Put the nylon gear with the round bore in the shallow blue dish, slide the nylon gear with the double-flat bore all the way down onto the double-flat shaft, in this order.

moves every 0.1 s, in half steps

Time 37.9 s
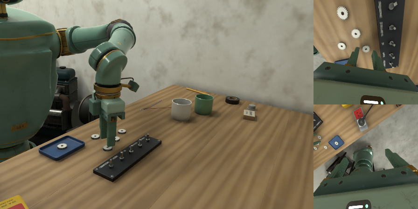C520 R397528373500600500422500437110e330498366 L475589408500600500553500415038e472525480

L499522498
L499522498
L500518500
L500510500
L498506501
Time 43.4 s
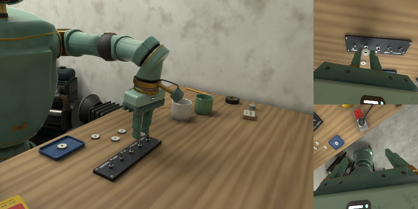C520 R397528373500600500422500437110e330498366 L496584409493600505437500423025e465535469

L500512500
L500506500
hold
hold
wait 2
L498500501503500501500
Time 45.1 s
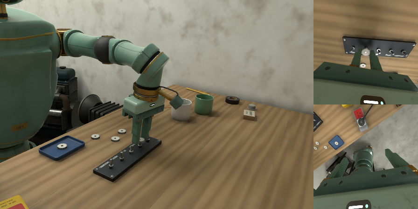C520 R397528373500600500422500437110e330498366 L496587408493600506436500423025e464537467

hold
L500504500
L500510500
L500514500
L500518500
L500516500
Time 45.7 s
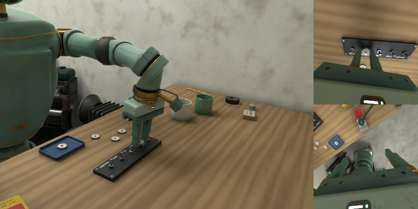C520 R397529373500600500422500437110e330498366 L496590408493600506436500423025e464538468

L500506500
hold
hold
L500504500500500500511
L500498500
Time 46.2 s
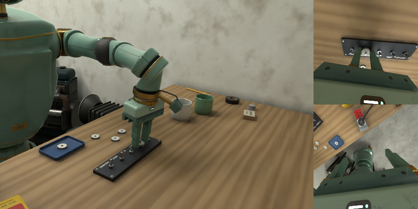C520 R397529373500600500422500437110e330498366 L496590408493600506436500423036e464538468

L500486500
L499466503
L494444506497500497500
L488428515494500494526
L477420531494500494500e555448578
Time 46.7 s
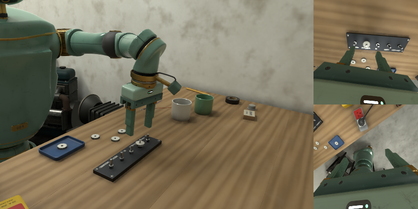C520 R397528373500600500422500437110e330498366 L495580409495600504437500423062e469533473

L465422546494500494514
L462436549496498495500
L468450543499498496504
L479466531499500498500
L485478518
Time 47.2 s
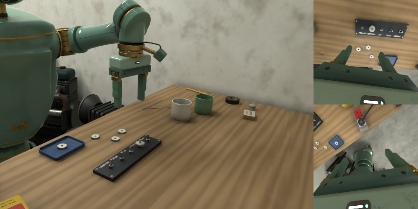C520 R397528373500600500422500437110e330498366 L488564420501600500437500422080e478522491

L493490509
hold
hold
hold
hold
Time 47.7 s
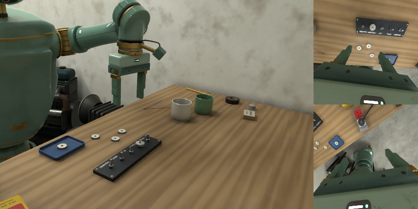C520 R397528373500600500422500437110e330498366 L487564421500600500437500422080e479521492

L498498501
hold
hold
hold
hold
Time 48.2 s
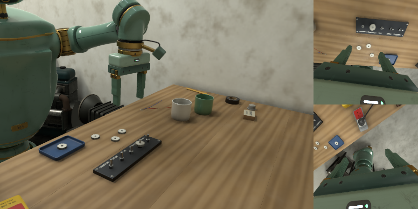C520 R397528373500600500422500437110e330498366 L487564421500600500437500422080e478521492

done
